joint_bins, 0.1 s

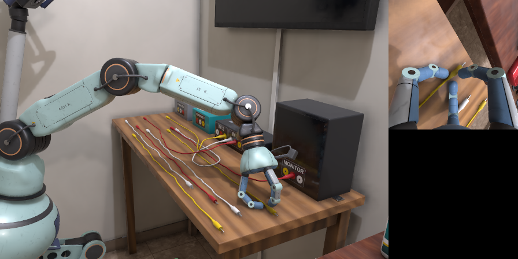R joints 37 42 56 -25 56 131, 519 -512 8, -5 -55 -84, -90 -35 28, 21, tips 0 -19 132, 16 9 132, -16 9 133. Torso joints 24. Base. Camera 45 -1046 436, 42 85 -31, 90 -44 1

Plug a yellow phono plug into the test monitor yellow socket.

128 128 128 128 128 128 38 128 129 128 128 128 128 129 128 128 128 128 128 128
